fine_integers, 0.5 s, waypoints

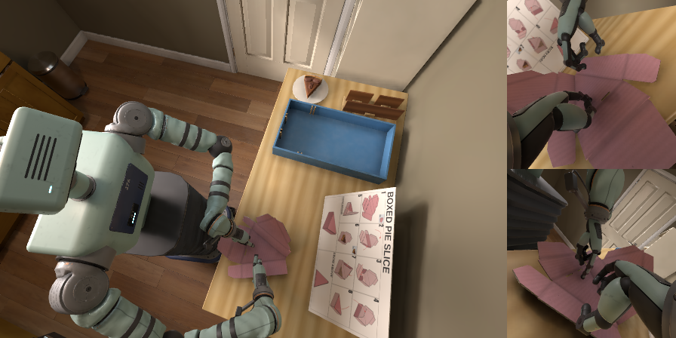R 460 -156 42, -14 19 -97, -10 97 21, 23, tips 11 15 91, 14 65 92, 5 37 63. L 386 -59 15, -14 2 -99, -97 19 14, 0, tips 27 -66 79, 27 -96 101, 4 -34 54. Base. Camera 505 -107 971, -10 33 -94, 99 11 -6
45975,-15618,4200,1732,-29917,-3031,2296,1053,1523,9071,1361,6487,9157,513,3670,6252,38603,-5941,1454,19303,-23508,-1516,0,2748,-6557,7943,2669,-9558,10051,426,-3373,5384,0,0,0

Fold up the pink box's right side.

46313,-18160,1177,1822,-30067,-1500,2475,1253,1323,9071,1281,6548,9159,514,3671,6285,38566,-5910,734,19192,-23359,-2052,0,2780,-6548,7999,2469,-8758,10351,419,-3363,5446,2,-3,-6
